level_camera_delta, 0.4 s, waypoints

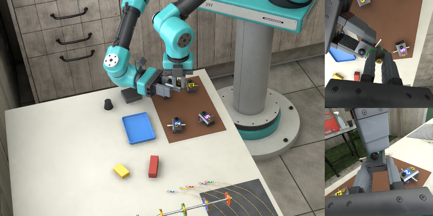R -29 1189 1378, 89 0 -46, -46 1 -89, 30. L 2 1148 1362, 0 100 0, 100 0 -7, 16. Camera 2051, -3 68 73, 100 5 0

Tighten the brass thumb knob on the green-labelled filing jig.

R500500500500500500470 L500500500500403500500
